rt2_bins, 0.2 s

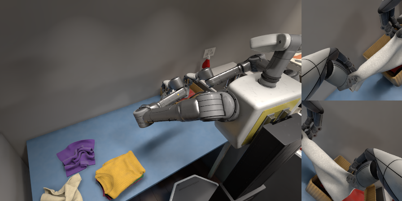R 664 -95 225, 16 4 -99, 95 28 16, 1, tips 18 45 132, 24 63 135, 6 62 135, -11 59 131. L 639 92 225, 15 0 -99, -99 6 -15, 8, tips 17 -42 133, 25 -66 135, 7 -67 136, -11 -61 132. Base. Camera -290 688 1081, 68 -33 -66, -40 -92 5

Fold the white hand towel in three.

0 146 105 130 129 128 129 255 128 128 128 128 128 128 128 128 128 128 128 128 146 105 130 128 128 125 255 128 128 128 128 128 128 128 128 128 128 128 128 128 128 128
